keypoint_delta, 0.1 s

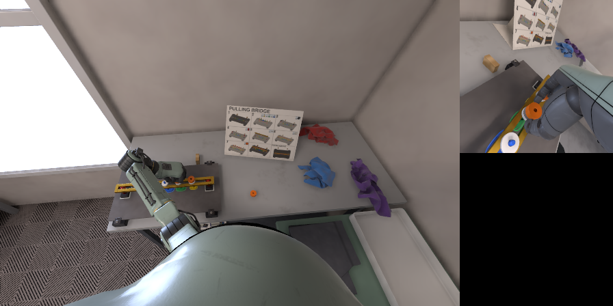R -258 814 460, 0 100 0, 95 0 30, 23, tips 19 27 148, 20 85 150, 8 53 79, -13 51 70. Base. Head 10 53. Camera 948, 0 80 60, 100 0 0

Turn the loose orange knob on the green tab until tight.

R501500499501501488499501513t500500500i500500500m500500507r500499506 B500500500 E499500
